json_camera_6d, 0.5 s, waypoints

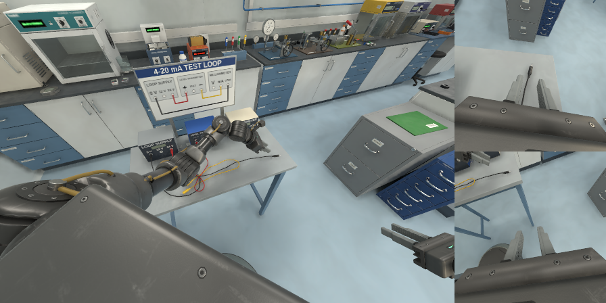R 488 234 448, -19 -5 98, 96 -20 17, 30. L 201 -19 774, 74 32 59, 19 74 -64, 30. Head 25 49. Camera 659, 0 -65 -76
{"right": {"position": [0.488, 0.234, 0.448], "rotation": [-0.185, -0.979, -0.089, 0.964, -0.198, 0.175], "gripper": 0.030}, "left": {"position": [0.201, -0.019, 0.774], "rotation": [0.645, -0.587, -0.490, 0.186, 0.742, -0.644], "gripper": 0.030}, "head": [0.433, 0.860]}

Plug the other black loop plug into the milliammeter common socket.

{"right": {"position": [0.487, 0.233, 0.448], "rotation": [-0.185, -0.979, -0.089, 0.964, -0.198, 0.175], "gripper": 0.030}, "left": {"position": [0.264, 0.020, 0.833], "rotation": [0.652, -0.557, -0.515, 0.131, 0.751, -0.647], "gripper": 0.030}, "head": [0.432, 0.860]}
